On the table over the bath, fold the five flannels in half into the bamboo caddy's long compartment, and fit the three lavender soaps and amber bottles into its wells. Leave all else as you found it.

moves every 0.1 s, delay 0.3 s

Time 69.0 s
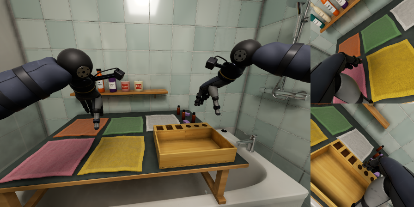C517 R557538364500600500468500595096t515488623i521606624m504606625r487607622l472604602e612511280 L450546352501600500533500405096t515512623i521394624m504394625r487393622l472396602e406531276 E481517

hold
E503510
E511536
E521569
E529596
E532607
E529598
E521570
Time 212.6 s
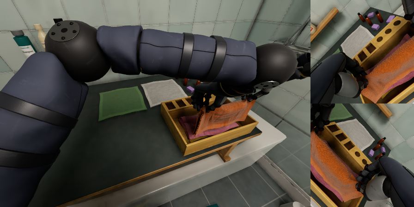C540 R592567338500600500445500583002t517543623i523560626m504560625r487553622l472554609e640554255 L549569324500600500518500402001t517456622i520439626m504442625r487446621l472445609e473515302 E500540

R500506499 L500506499
R500504500 L500504499
hold
hold
hold
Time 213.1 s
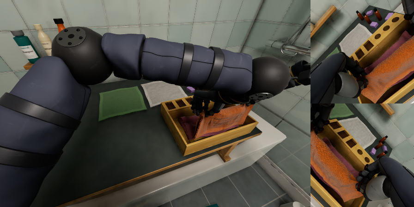C540 R592571337500600500445500583002t517543623i523560626m504560625r487553622l472554609e640554253 L549573323500600500518500402001t517456622i520439626m504442625r487446621l472445609e473517303 E500540

L500500500
hold
hold
hold
hold
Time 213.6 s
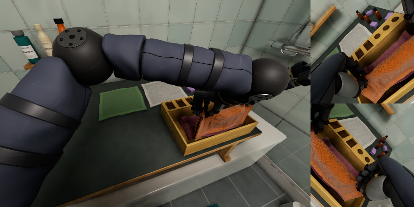C540 R592572337500600500445500583002t517543623i523560626m504560625r487553622l472554609e640554253 L549573323500600500518500402001t517456622i520439626m504442625r487446621l472445609e473517303 E500540

hold
hold
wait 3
R500501497 L500501497
R501502495 L500502495
R502503494 L501503493
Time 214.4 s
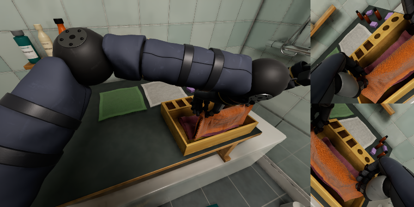C540 R592572337500600500445500583002t517543623i523560626m504560625r487553622l472554609e640554253 L549573323500600500518500402001t517456622i520439626m504442625r487446621l472445609e473517303 E500540

R502505495 L501504493
R500506498 L500506497
R499507502 L499507502
R498508507 L497507507
R497508510 L496507510501500500500
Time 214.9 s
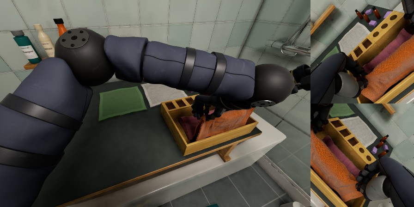C540 R593574335500600500445500583002t517543623i523560626m504560625r487553622l472554609e641554250 L549575321500600500518500402001t517456622i520439626m504442625r487446621l472445609e474518304 E500540

R496508511501500500500 L496508511
R496508511 L496508510
R496507510 L497507509e496510506
R496507510501500500500 L497506509501500500500e496512507
R497507510 L497506509e496511506
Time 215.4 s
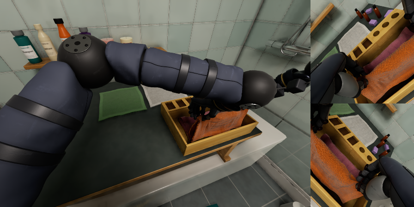C540 R592578340500600501445499584002t517543623i523560626m504560625r487553622l472554609e640555253 L548580326500600501518501402001t517456622i520439626m504442625r487446621l472445609e472521305 E500540

R497507509501500501500 L496506509e496510505
R496507509 L496507509501500500500e497511505
R496507509501500500500 L497507509e496511505
R497507509 L497507509e498512505
R497507509501500500500 L497507509501500500500e497513505
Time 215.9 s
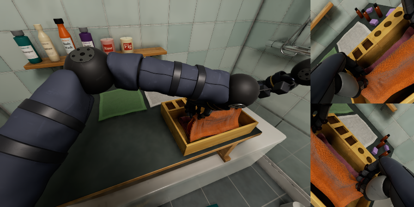C540 R590582345499600502445498583002t517543623i523560626m504560625r487553622l472554609e639557257 L546583331499600502518502402001t517456622i520439626m504442625r487446621l472445609e470527309 E500540

R497508509 L497508508
R497508509501500500500 L497508508
R497508508 L497508508
R497508508501500500500 L497508508501500500500e498512504
R497509508 L497508508e499513504
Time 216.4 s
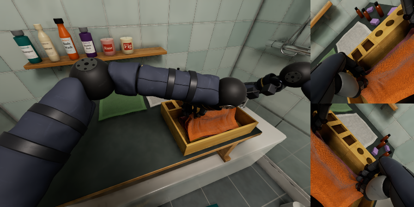C540 R588587351499600503445497584002t517543623i523560626m504560625r487553622l472554609e638559261 L545587336499600503518503402001t517456622i520439626m504442625r487446621l472445609e469532311 E500540

R497509508501500500500 L497509508e498514504
R497509508 L498509507
R497509508501500501500 L498509506501500500500
R498509507 L497509507
R498509506501500500500 L497509507e499510502
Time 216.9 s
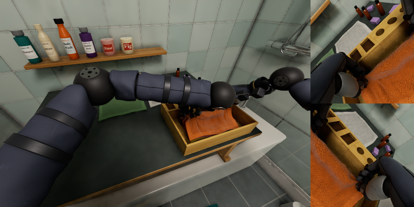C540 R587592355499600505445495584002t517543623i523560626m504560625r487553622l472554609e636561264 L543592340499600503518503402001t517456622i520439626m504442625r487446621l472445609e467539313 E500540

R498509506501500500500e499500503 L498508506501500501500e500513502
R498508505 L498506505e499513502
R499505503501500500500 L499504503
R499504502 L499504502
R500502501
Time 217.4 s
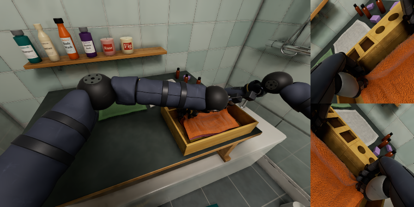C540 R585596359498600506445494583002t517543623i523560626m504560625r487553622l472554609e635561266 L542597344498600505517505402001t517456622i520438626m504441625r487446621l472445609e466544314 E500540

hold
hold
hold
R499499501501500501500
R499499503
R499499504501500502500 L499499501
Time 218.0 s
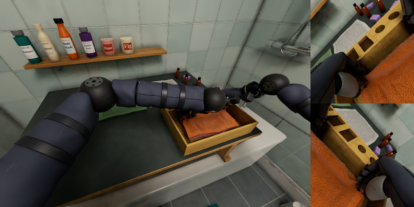C540 R585598359498600507445493583002t517543623i523560626m504560625r487553622l472554609e635562266 L542598344498600505517505402001t517456622i520438626m504441625r487446621l472445609e466545314 E500540

R499498504501500502500
R499498503502500501500
R499498503502500501500 L500500501
R499499504501500502500
R499499504501500502500
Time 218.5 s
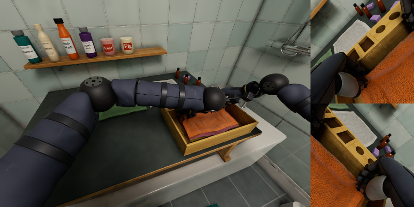C540 R585597361495599509446490583002t517543623i523560626m504560625r487553622l472554609e635562267 L542598344498600505517505402001t517456622i520438626m504441625r487446621l472445609e466545314 E500540

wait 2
L499500501
hold
Rm501492496
hold
Rt501524488i497481492m500492497 Lt501483492i500516494m500507497
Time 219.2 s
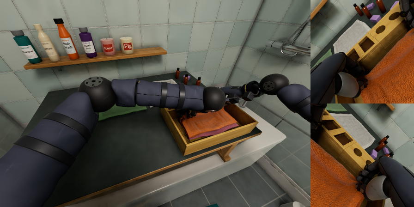C540 R585596363493599511446487583001t517543623i523560626m504559625r487553622l472554609e635563267 L542598345498600505517505402001t517456622i520438626m504441625r487446621l472445609e466545314 E500540

R499500500t499513495i498487495m500494498r500502500l500502500 Lt500488495i500513495m500505498
R500500499t498497500i499496498m500499499r500505500l500506500 L499499500t500490496i500512496l500499500
R501499499t498492502i500499499m500501500r500506500l500507500 Lt499498499i499508497m500502499r500497501l500497500
R500499498t498489501i499502499m500503500r500507500l500507500 L500499501t498509502i499501499m500497500r500492501l500492500
R500499497t498490501 L500499501500500499500t498512502i500499499m500496500r500491500l500492500
Rt500493500i500504500m500504500r500505500l500504500 Lt498515502i500495500m500493500r500492500l500493500
R500499498t500498500 L499499500t499510501m500496500r500495500l500495500
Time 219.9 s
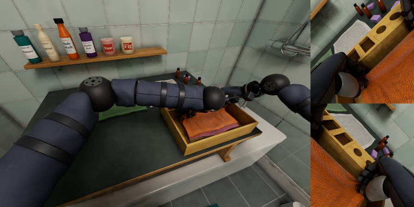C540 R585596362493599511446487583007t516537624i521559625m504559625r487558622l473561609e635562266 L541597345498600505518505402002t517457622i521439626m504441625r487445622l472443609e466545314 E500540

R501499498t500498500i500504500m500504500r500504500l500504500 Lt500507500i500495500m500495500r500494500l500494500
R501499498500500499500 L500499500i500497500r500496500
R500499498
hold
hold
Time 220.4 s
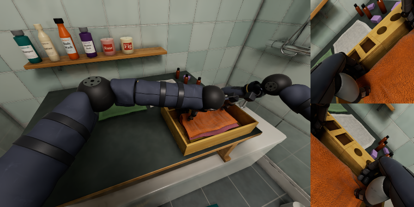C540 R585596361493599511446487583021t515529624i521564625m504565625r487565622l473567609e636562265 L541597345499600505518505402025t515474624i521433625m504433625r487433622l472431609e465545314 E500540

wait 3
R500499500499499500500l500501500 L499499500
Rt500498500i500501500m500501500r500501500l500502500 Li500499500r500499500l500499500
R499498501 L499497501500499500500
R499496501t500498500i500502500m500502500r500502500l500502500 L500495502t500501500i500499500m500499500r500499500l500499500
R500494501499500499500 L500493502
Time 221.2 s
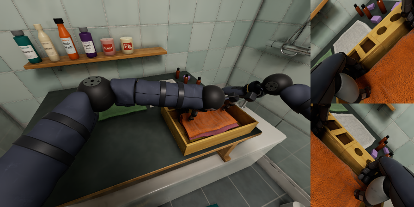C540 R585595361494599510445488583023t515528625i521566625m504566625r487566622l473569609e636562266 L541597345499600505518505402027t515475624i521432625m504432625r487432622l472430609e465544314 E500540

R500492502498500499500t501498500i500503500m500503500r500503500l500502500 L499492502t500501500i500499500m500498500r500499500l500498500
R499490502 L498490503
R498489501499500500500t500496500i500503500m500503500r500503500l500503500 L498489503t500504500i500496500m500496500r500496500l501496500
R499487501499500499500t500496500i500504500m500504500r500504500l500504500 L498487502
R499486501498501499500 L498485502t500505500i500496500m500496500r500496500l500496500
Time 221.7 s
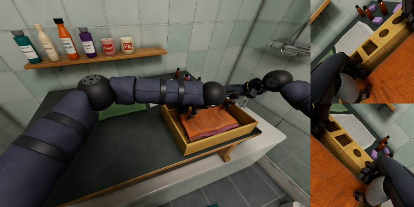C540 R585593361495600508445490583029t515525625i521569625m504569626r487570622l473571609e635561268 L541593346499600505518505402030t515475624i521431625m504430625r487430622l472428609e465543314 E500540

R497484501t500494500i500506500m500506500r500506500l500506500 L496483503500501500500t500506500i500495500m500495500r500495500l500495500
R495481501499502499500t500496500i500503500m500503500r500503500l500503500 L494481503t500504500
R493478500499502498500t500492500i500507500m500507500r500507500l500507500 L491478502500502500500t500507500i500494500m500494500r500494500l500494500e491485499
R493476499498502498500t500497500i500503500m500503500r500503500l500503500 L490476501499502500500t500504500i500497500m500497500r500496500l500497500e489482498
R493477499498503499500t500493500i500507500m500507500r500507500l500506500 L491476501499502500500t500506500i500494500m500494500r500494500l500495500e490481497
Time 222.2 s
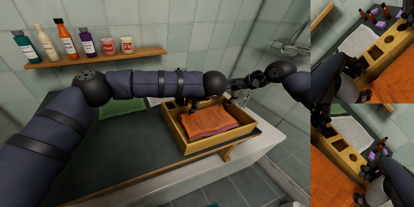C540 R584585362496600505446493584042t515519625i521575625m504576626r487576622l473578609e633559271 L540585348499600505518505402043t515482624i521424625m504424625r487424622l473422610e463539314 E500540

R494480500499503499500t500497500i500503500m500502500r500503500l500503500 L492479501499502500500t500503500i500497500m500497500r500497500e491480496
R496484500500502499500t500494500i500505500m500505500r500505499l500505500 L494484501t501505500i500495500m500495500r500495500l500497500e493484496
R496488499 L495488501500501500500l500497500
R498494499499501500500
Rr500501500 L499498500
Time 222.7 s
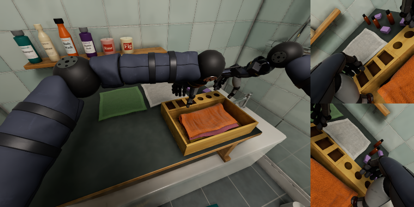C540 R581573362499600503450496586056t515511625i521583625m504582626r487583622l472585609e631555276 L535573349499600504514504401057t514489624i521418625m504417625r487417622l472414610e458529312 E500540

R500500500500500500500 Ll500499499
Ll500498499
B500500501
Ll499498499 B500500510
Ll499498499 B500500527
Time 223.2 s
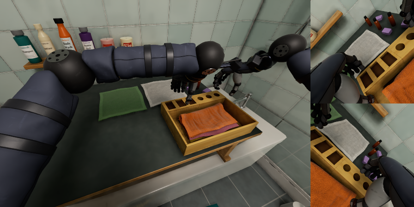C540 R580571361499600503451497587063t515508625i521585625m504585626r487586621l472588609e630555277 L534571349499600504513504401062t515492624i521415625m504414625r487414622l473413610e457528312 E500540

R498500501 B500500545
L497500501 B500500556
R497499501 B500500561
B500500558
L500500499 B500500548
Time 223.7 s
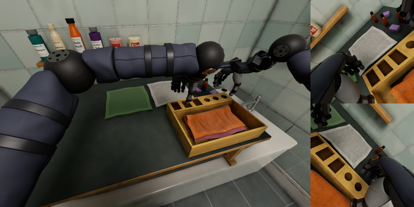C540 R580571362498600503451497587063t515508625i521585625m504585626r487586621l472588609e629555280 L534571349499600504513504401063t515492624i521415625m504414625r487414622l473415610e455528311 E500540

B500500532
L501500499 B500500514
R503500499 L503500499
hold
hold
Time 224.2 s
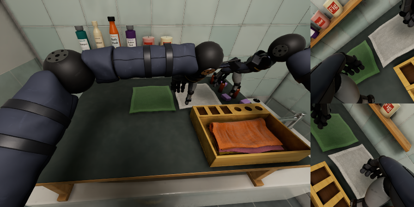C540 R580571362499600503451497587063t515508625i521585625m504585626r487586621l472588609e630555277 L534571349500600504513504401063t515492624i521415625m504414625r487414622l473415610e457528312 E500540

hold
hold
R494500503500501500500 L494500504500501500500
R487501506500502500500 L487501509500502500500
R478502511500503500500 L477502515500503500500
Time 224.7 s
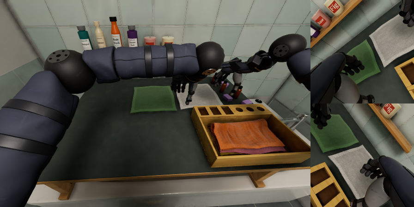C540 R580571362499600503451497587063t515508625i521585625m504585626r487586621l472588609e630555277 L534571349499600504513504401063t515492624i521415625m504414625r487414622l473415610e457528312 E500540

R471503514500504500500 L470503520500505500500
R467504517500505499500 L466504523500506500500
R465506519501505499500 L464506525500506500500
R465507519501505500500 L464507526500505500500e467507499
R466508519500505500500 L465507526500505500500e469506497
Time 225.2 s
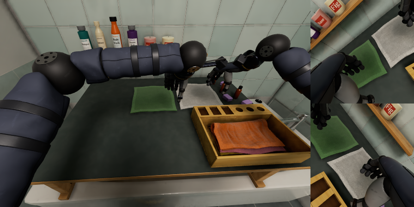C540 R570572367499600503455497589063t515508625i521585625m504585626r487586621l472588609e624555286 L523572356499600504507504400063t515492624i521415625m504414625r487414622l473415610e444531313 E500540

R468508519500505500500 L467508525500505500500
R470508518501504500500 L469509524500505500500
R472509518501504500500e479497517 L472509523500504500500
R474510518500504500500e477498516 L474509523500503500500
R477510518500503500500 L477510522500503500500
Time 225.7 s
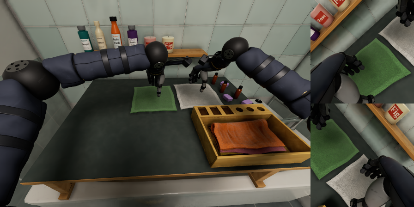C540 R551576378500600503464497593063t515508625i521585625m504585626r487586621l472588609e611555299 L504576370500600504497504400063t515492624i521415625m504414625r487414622l473415610e428536312 E500540

R479512518500502500500 L478511522500502500500
R481512518501502500500 L481512521500502500500
R482512517 L483511520
R484513516501501500500 L484513519500501500500
R485514516500501500500 L485514519500501500500
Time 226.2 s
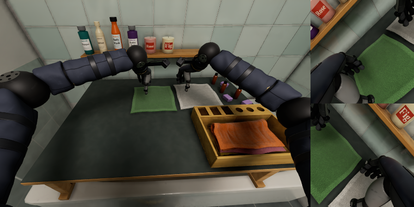C540 R538582388500600503469497595063t515508625i521585625m504585626r487586621l472588609e598556307 L491582383500600503491503400063t515492624i521415625m504414625r487414622l473415610e422542311 E500540

R485516517500501500500 L486516518500501500500
R486517517500501500500 L487517518500501500500
R488518516500501500500 L488518517500501500500
R490518515500501500500 L490519516e504509502
R492518514 L492518514e505508502
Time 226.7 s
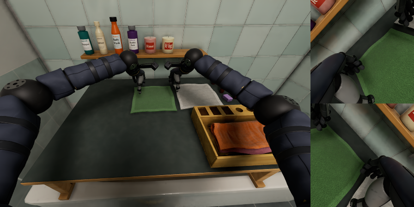C540 R529590397500600503471497596063t515508625i521585625m504585626r487586621l472588609e586558312 L483590394500600503489503401063t515492624i521415625m504414625r487414622l473415610e421547312 E500540

R494516512 L494515512e506506502
R496512509 L496512509500501500500
R497507506 L498507506
L500503502
L500501500
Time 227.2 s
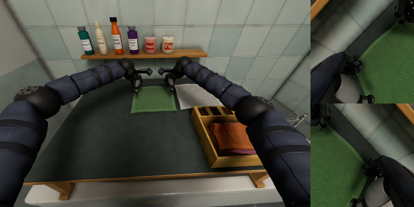C540 R524599405500600502472498596063t515508625i521585625m504585626r487586621l472588609e576561315 L478599402500600502488502401063t515492624i521415625m504414625r487414622l473415610e424551313 E500540

L500500500
hold
R500500500
R500501500500501500500 L500501500
R500503500 L500502500
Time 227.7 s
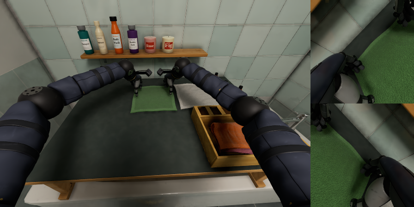C540 R524601406500600503472497596063t515508625i521585625m504585626r487586621l472588609e575561315 L478601403500600503487502401063t515492624i521415625m504414625r487414622l473415610e425552313 E500540

R500505500 L500504500
R500506499 L500505500
R500507499500501500500 L500506501
R501507499 L500507501500501500500
R500508499500501500500 L500508500
R500508499 L500508500
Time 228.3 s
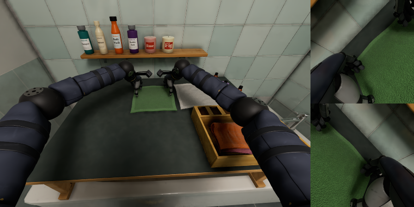C540 R524603406500600503473497596063t515508625i521585625m504585626r487586621l472588609e575563314 L478603403500600503487502401063t515492624i521415625m504414625r487414622l473415610e425553313 E500540

R500507499500501500500 L500507500500501500500
R501506499e502498500 L500506500
R500505499e502499499 L500504500
R500502500 L500503500
hold
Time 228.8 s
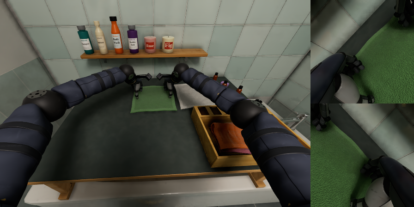C540 R524607405500600503475497597063t515508625i521585625m504585626r487586621l472588609e576564314 L478607403500600502486502401063t515492624i521415625m504414625r487414622l473415610e425555313 E500540

hold
R500500499
hold
hold
R500502500 L500501500
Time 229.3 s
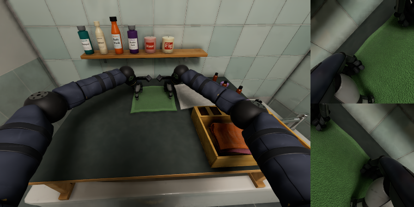C540 R524608405500600503475497597063t515508625i521585625m504585626r487586621l472588609e576565314 L478608403500600502486502401063t515492624i521415625m504414625r487414622l473415610e425556313 E500540

R500503500 L500503500
R500503500 L500504500
R500503500 L500503500
R500504500 L500503500
R500504500 L500503500
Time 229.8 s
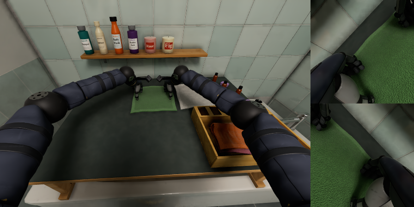C540 R524609405500600503475497597063t515508625i521585625m504585626r487586621l472588609e576565314 L478609403500600502486502401063t515492624i521415625m504414625r487414622l473415610e425557314 E500540

Rt500501500 L500503500t499500501
L500504500
R500504500
R500505501t501500500 L500505501m501500500
hold
hold
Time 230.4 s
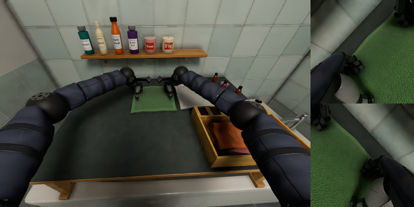C540 R524610405500600503475497597062t514508624i521585625m504586626r487586621l472588609e576566315 L478610404500600502486502401062t515491625i521415625m504414625r487414622l473415610e426557314 E500540

hold
Ri500499500r500497500l500498500 Lt500499500i500502500m500502500r500502500l500499499
Rt501505500i500497500m500498499r500493500l500494500 Lt500495500i500503500r500506500l500503499
Rt501510500i500495500m500497499 Lt501488499i500507500m500504500
Rt501512500i500494500m500497500 Lt501482498i500509499m500505499r500504500l499502498
R500505501t501515499i500494500m500496500r500498500l500498500 Lt501480498i500510499m500506499r500503500l499501499
Rt502516499i500494500m500496500r500498500l500498500 L499505502501500500500i500508499m500506499r500505500l500504500
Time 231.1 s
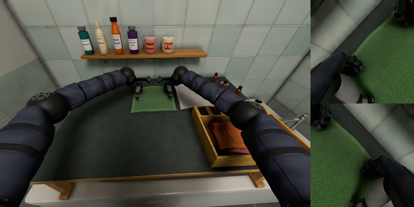C540 R524610406500600502475498597060t514509624i521583625m504584625r487580621l472582609e575566315 L478610404500600502486502401059t515491625i521417625m504416625r487419622l473418610e426557314 E500540

Rt502514499m500496500r500497500l500497500 L499505502t501491499i500505500m500506500r500507500l500507500
Rt501510499m500497500r500496500l500496500 L499506502t501496499r500507500l500507500
R500506503t501507499m500497500r500496500l500496500 Lt501497500r500505500
Rt501504500i500500499m500499500r500499500l500499500 Lt500499500i500499500m499500500r500501500l500500501
Rt501501500i500502500m500501500r500503500l500503500 Lt500503501i500495501m499497501r500494500l500494500
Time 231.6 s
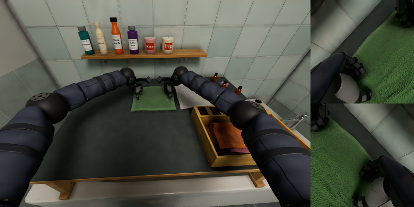C540 R524610405500600502475498597047t515516624i521576625m504579625r487576621l472578609e576566315 L478610404500600503485503401038t515479624i521427625m505424625r487427622l472425609e425557314 E500540

Rt500499500i500504500r500506500l500506500 Lt500506501i500493501m500495501r500491500l500492500
Rt501499500m500502500 Lt500507501i500493501l500493499
Rt501499500i500504500 Lt500508500i500494500m500496500
L500505501t500509500l500499500
Ri500502501 Lt500509500
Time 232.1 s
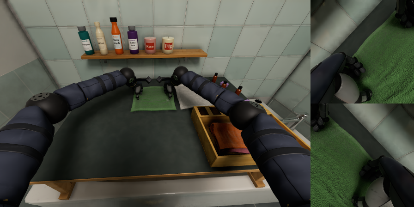C540 R524610406500600502475498597050t514514624i521578625m504579625r487580621l472582609e575566315 L478610404500600503486503401044t515481624i521422626m504421625r487421622l472419609e425557314 E500540

Rt501501501r500498500l500498500 Lt500508501i500499500m500501500r500501500l500502500
Rt501506500i500497500m500499500r500495500l500494500 L499506500t500508501i500501500
Rt501511499i500495499m500498500r500495500l500495500 Lt500500501r500505500l500505500
Rt501515498i500493499m500497500 Lt500495500i500504500m500501500
Rt501517497i500493499m500496499r500498500l500499500 Lt501493500i500505500m500502500
R500506502t502518497i500493499m500495499r500498500l500498500 Lt501488498i500508499m500504499r500502500l500502500
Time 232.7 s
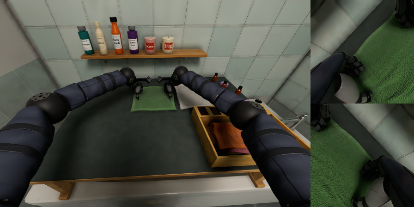C540 R524610406500600502475498597051t515514624i521579626m504579625r487577621l472578609e575566315 L478610404500600503486503401047t515482624i521420625m504420625r487421622l472420609e426557314 E500540

Rt502515498i500494500m500495500r500497500l500497500 L499507502t501486497i500508499m500505499r500503500l500502500
R500506502t501510499i500495500m500496500r500496500l500496500 Lt501485497i500507499m500505499r500503500l500503500
Rt500504500i500497500m500496500r500495500l500496500 Lt501488498i500503500r500503500l500503500
Rt500501501r500495500l500495500 L500505502t501493499m500503500r500503500l500503500
Rt500500501 Lt501497500r500503500l500503500
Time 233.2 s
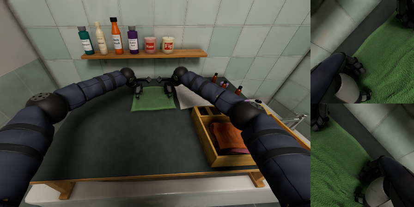C540 R524610406500600503475497597029t516529622i521571625m504574625r487573621l472575609e576566315 L478610404500600503486503401036t515477624i521428625m504424624r487427622l472424609e425557314 E500540

Rt500498500i500499500m500499500r500500501l500499500 Lt501499500i500501500
R501507501t500496501i500500501r500503500l500502500 L499506502t501497500r500502500l500502500
Rt500494501i500501500r500504500l500504500 Lt501495500i500502500m500502501
R501506501t500496501i500499500m500497500r500501500l500501500 Lt501493499i500503499m500503500
Rt500500501i500498500m500500501r500496500l500496500 Lt501486497i500507499m500505500r500501500l501501500
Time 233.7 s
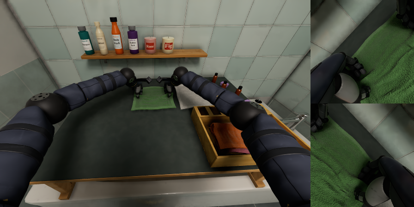C540 R524610406500600503475497597027t515529623i521570625m504572625r487569622l472570609e576566315 L478610404500600503485503401030t515473623i521429625m504427624r487431622l472429609e425557314 E500540

Rt500505500i500496500m500499500 Lm500505499r500502500l501502500
R501507501t501509498i500494499m500497499r500496500 Lt501488497
Rt501510497i500493498m500496499l500498500 L500505501i500504499m500504499r500503500l500503500
Rr500498500l500498500 Lt500499500i500502500
R501506502t501511497i500495499m500497499 Lt500499501i500503500m500504500
